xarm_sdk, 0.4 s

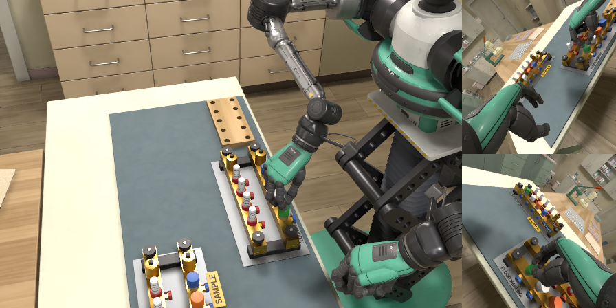R 431 124 109, -1 -1 -100, 97 26 -1, 4, tips 16 38 124, 24 57 126, 6 57 126, -10 40 66, -22 39 60. L 417 419 169, 0 -1 -100, -85 53 0, 42, tips 15 -18 124, 24 -75 126, 6 -75 125, -9 -40 66, -21 -39 60. Base. Camera 821 857 945, -26 -72 -65, -94 34 0
right.set_servo_cartesian([431.5, 124.0, 108.8, -179.5, 0.3, 105.0])
right.set_gripper_position(35)
right.move_thumb(15.9, 38.0, 124.3)
right.move_index(24.4, 57.0, 125.7)
right.move_middle(6.2, 56.9, 125.7)
right.move_ring(-9.8, 40.3, 66.2)
right.move_little(-21.7, 38.9, 59.9)
left.set_servo_cartesian([417.1, 418.5, 169.5, -179.9, -0.4, -121.7])
left.set_gripper_position(370)
left.move_thumb(15.3, -18.1, 124.4)
left.move_index(24.0, -74.9, 125.5)
left.move_middle(6.3, -74.9, 124.9)
left.move_ring(-9.5, -40.0, 65.6)
left.move_little(-20.9, -39.3, 59.7)
base.move(0.0, 0.0, 0.0)

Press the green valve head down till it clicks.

right.set_servo_cartesian([432.6, 115.7, 114.4, -179.6, 0.3, 105.1])
right.set_gripper_position(111)
right.move_thumb(14.9, 33.4, 124.3)
right.move_index(23.5, 59.7, 125.8)
right.move_middle(6.2, 60.4, 125.5)
right.move_ring(-9.9, 39.6, 66.2)
right.move_little(-21.4, 39.3, 59.9)
left.set_servo_cartesian([417.1, 418.5, 169.2, -179.9, -0.4, -121.7])
left.set_gripper_position(367)
left.move_thumb(15.1, -18.2, 124.4)
left.move_index(23.4, -74.2, 125.5)
left.move_middle(6.4, -75.1, 124.9)
left.move_ring(-9.5, -40.1, 65.7)
left.move_little(-20.8, -39.3, 59.7)
base.move(-0.2, 0.1, 0.0)
